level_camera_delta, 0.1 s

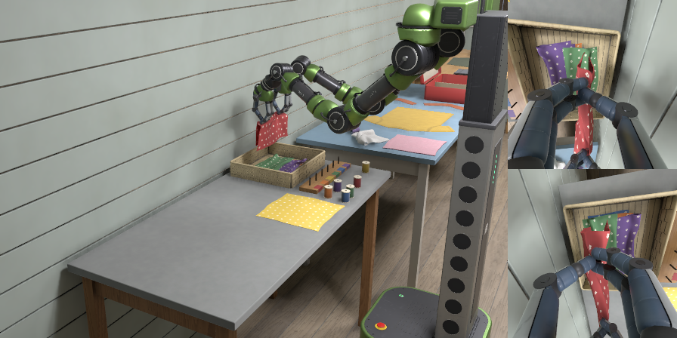R 110 650 2509, -12 99 7, 85 13 -51, 0, tips 0 -4 140, 12 7 143, -12 4 145. L 23 650 2365, -12 99 7, -85 -14 51, 0, tips 0 -10 138, 12 -14 145, -12 -10 144. Base. Camera 897, 0 35 94, 100 1 0

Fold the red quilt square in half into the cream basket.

R499500497500500500500t500522486i500485493m500476487 L499500497500500500500t500482486i500522490m500518492 B500500500
